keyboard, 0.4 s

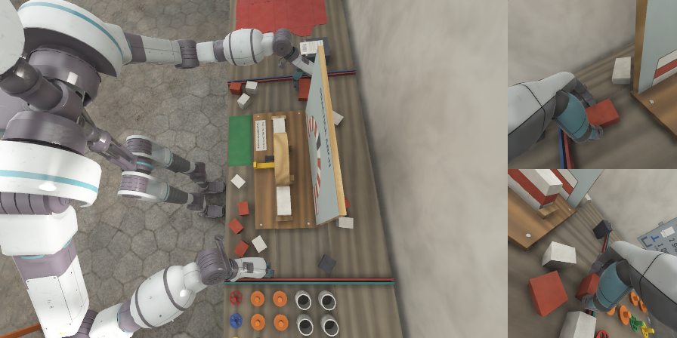R -104 972 -109, -1 97 -23, 100 1 -1, 49, tips 21 21 153, 30 90 155, 6 90 154. L 141 992 727, -2 98 -21, -100 0 9, 49, tips 21 -22 153, 30 -91 154, 5 -91 154. Base. Camera 1024, -11 95 30, 99 11 0

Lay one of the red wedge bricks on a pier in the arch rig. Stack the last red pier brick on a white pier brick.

R> r19 w2 x15 L> a8 r14 s5 x15
